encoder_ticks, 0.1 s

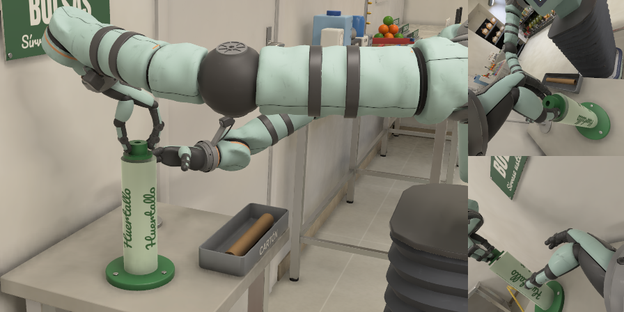R joints 72 28 -84 56 -128 -36 -47, 615 64 158, -18 98 1, 98 18 -1, 76, tips 12 -5 105, 18 83 105, 4 84 105. L joints 87 39 -52 40 162 -135 -49, 585 195 236, 0 -1 -100, 56 83 -1, 28, tips 15 -19 104, 18 -59 105, 4 -60 105. Torso joints 229. Base. Camera 75 1046 519, 36 -89 -29, -92 -38 2
2869,2364,1091,2687,597,1635,1512,76,12,-5,105,18,83,105,4,84,105,3032,2497,1454,2508,3887,508,1489,28,15,-19,104,18,-59,105,4,-60,105,229,0,0,2048

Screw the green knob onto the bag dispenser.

2869,2363,1090,2685,597,1633,1513,76,13,-6,105,18,83,105,4,84,105,3035,2495,1450,2507,3883,509,1493,32,13,-17,104,18,-62,105,4,-63,105,229,0,0,2048
